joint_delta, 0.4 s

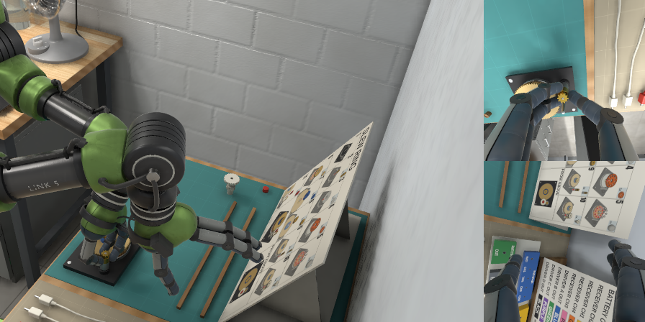R joints -17 19 88 0 -109 0, 639 -48 234, 59 19 -78, 75 23 62, 126, tips 0 -75 146, 12 74 147, -12 74 147. L joints -17 2 83 38 -92 87, 410 58 60, -8 6 -100, -35 -94 -3, 6, tips 0 13 145, 12 -11 147, -12 -9 147. Torso joints 839. Camera 736 -551 854, -11 77 -62, 97 23 11

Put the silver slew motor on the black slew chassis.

Ri500500500m500500500 L500458541501548463494t500497499i500504498m500502499
